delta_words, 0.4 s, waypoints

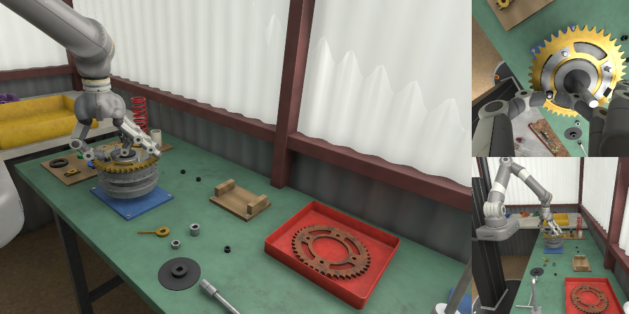R -313 363 715, 0 100 0, 94 0 33, 13, tips 0 -20 158, 30 121 160, 0 17 160, -30 123 159. Base. Camera 1243, 2 44 90, 100 -5 0

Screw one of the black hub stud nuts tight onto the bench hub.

R near 1 tipaway 0 close 10t500505500i500504496m500495500r500502498 B500500500
